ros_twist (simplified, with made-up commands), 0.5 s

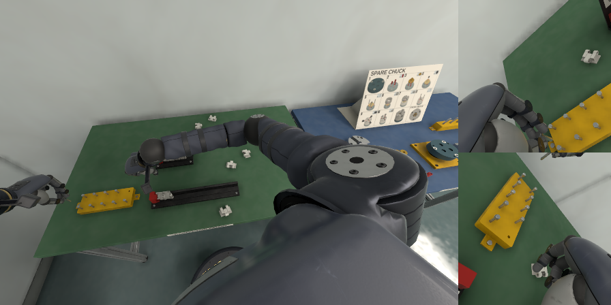R 556 2 79, 22 -16 -96, 59 81 0, 34, tips 15 14 124, 15 80 125, 6 44 74, -10 40 66, -21 39 60. L 595 240 141, 4 3 -100, -87 49 -2, 0, tips 15 -38 124, 24 -54 125, 6 -52 126, -10 -41 60, -22 -40 55. Base. Head -39 54. Camera 108 -46 651, 46 -37 -81, -63 -78 0

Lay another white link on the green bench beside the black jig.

right_twist: {linear: {x: 0.137, y: 0.038, z: -0.010}, angular: {x: 0.18, y: 0.15, z: -1.05}}
right_gripper: {position: 0.034}
right_thumb: {thumb_x: 0.000, thumb_y: 0.000, thumb_z: 0.000}
right_index: {index_x: 0.000, index_y: 0.000, index_z: 0.000}
right_middle: {middle_x: 0.000, middle_y: 0.000, middle_z: 0.000}
right_ring: {ring_x: 0.000, ring_y: 0.000, ring_z: 0.000}
right_little: {little_x: 0.000, little_y: 0.000, little_z: 0.000}
left_twist: {linear: {x: 0.000, y: -0.001, z: -0.001}, angular: {x: 0.00, y: 0.00, z: 0.00}}
left_gripper: {position: 0.001}
left_thumb: {thumb_x: 0.000, thumb_y: 0.000, thumb_z: 0.000}
left_index: {index_x: 0.000, index_y: 0.000, index_z: 0.000}
left_middle: {middle_x: 0.000, middle_y: 0.000, middle_z: 0.000}
left_ring: {ring_x: 0.000, ring_y: 0.000, ring_z: 0.000}
left_little: {little_x: 0.000, little_y: 0.000, little_z: 0.000}
cmd_vel: {linear: {x: 0.000, y: 0.000}, angular: {z: 0.000}}
head: {pan: 0.00, tilt: 0.00}
